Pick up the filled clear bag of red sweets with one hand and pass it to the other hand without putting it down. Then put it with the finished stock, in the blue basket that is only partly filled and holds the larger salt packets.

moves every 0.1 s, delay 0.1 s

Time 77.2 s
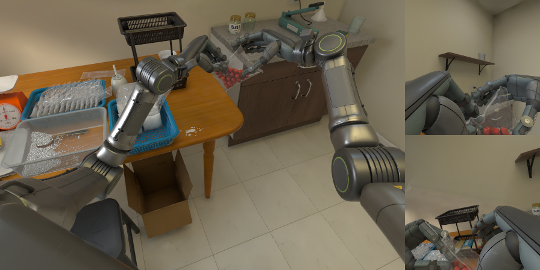C545 R532578416416555504482466592100t518497648i525615649m505615649r485615645l467616626e580586310 L518580413578554533494558419000t517463647i526445648m504444649r486445644l467441630e427628338

Rt499501500
hold
Rt499501500
hold
Rt500501500
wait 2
R505495497501501501500
R512490497
R521484497
R529480496500501499500
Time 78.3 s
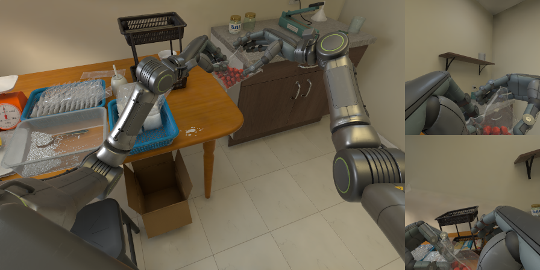C545 R534576416416554505484465592099t518497648i525615649m505615649r485615645l467616626e582586310 L518580413578554533494558419000t517463647i526445648m504444648r486445644l467441630e427628338

R536478493500503496500 L494500496500498502500
R541478489500505492500t500499500 L485504493498496504500
R545479486501508487500 L471509487497492509500
R547479483501510484500 L457514482495489513500
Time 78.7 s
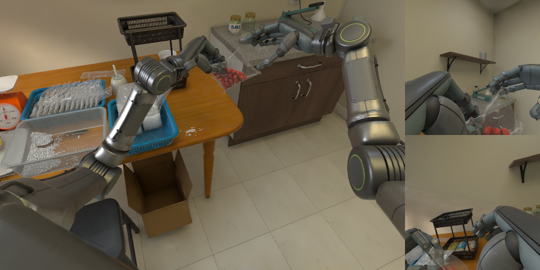C545 R546570414420560509485466593100t518496648i525615649m505615649r485616645l467616626e589584309 L514581412575557535495557418000t517462647i526445648m504445648r486444644l467441630e424628337

R548480482501512481500 L447518478493487516500
R548480481501512480500 L441520476492485518500
R547482481501512480500 L438521475492484519500
R546483482501511481500 L437522475492484520500
